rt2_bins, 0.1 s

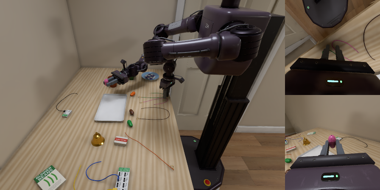R 631 -27 928, 69 72 -9, 72 -69 0, 22. L 262 -76 825, 0 0 -100, 61 79 0, 20. Base. Camera 400 776 1404, 2 -83 -56, -100 -4 3

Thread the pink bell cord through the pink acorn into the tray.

0 128 128 128 128 128 128 255 128 128 124 128 128 128 209 128 128 128
